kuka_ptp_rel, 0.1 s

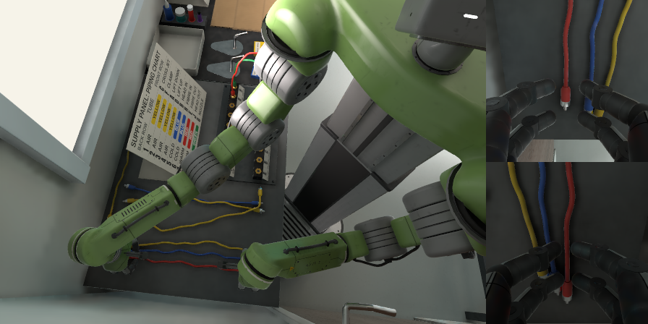R joints 1 25 32 41 42 -122 -6, 621 -208 840, 0 1 -100, 69 73 0, 8, tips 19 -12 146, 18 12 146, -18 13 146, -18 -11 147. L joints -27 -44 80 72 49 -132 120, 369 47 867, 4 -4 -100, -72 -70 0, 23, tips 18 19 147, 18 -19 147, -18 -19 146, -18 19 147. Torso joints 710. Base. Camera 428 52 1776, -27 -28 -92, -78 63 3

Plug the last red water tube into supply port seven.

R: PTP_REL {A1 -0.04, A2 -0.11, A3 0.03, A4 0.07, A5 -0.02, A6 0.03, A7 0.03}
R: GRIP(0.7)
R: SET_thumb({thumb_x 0.0, thumb_y -0.9, thumb_z 0.4})
L: GRIP(23.2)
